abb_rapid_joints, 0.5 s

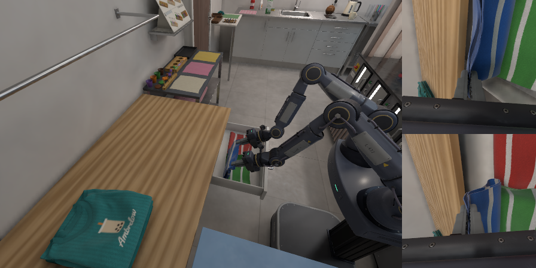R joints 10 64 8 102 9 -43 -123, 624 -158 855, 82 7 -57, -57 0 -82, 4. L joints -44 82 -33 92 34 -29 93, 624 5 853, 82 0 -57, -57 0 -82, 4. Torso joints 584. Base. Camera 623 625 1650, 21 -69 -69, -96 -29 0
T_ROB_R: MoveAbsJ [10.0,64.1,8.0,102.0,9.2,-42.8,-123.0], vmax, fine, tool0;
T_ROB_R: g_MoveTo 4.2;
T_ROB_L: MoveAbsJ [-44.1,81.6,-32.9,91.7,34.4,-28.9,92.6], vmax, fine, tool0;
T_ROB_L: g_MoveTo 4.1;
Set_torso [583.8];
Set_base [0.0,0.0,0.0];

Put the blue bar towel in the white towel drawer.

T_ROB_R: MoveAbsJ [10.3,65.9,6.8,103.0,11.3,-40.1,-123.3], vmax, fine, tool0;
T_ROB_R: g_MoveTo 0.0;
T_ROB_L: MoveAbsJ [-43.6,82.7,-31.5,92.6,34.4,-25.2,92.5], vmax, fine, tool0;
T_ROB_L: g_MoveTo 0.0;
Set_base [0.0,0.3,0.0];
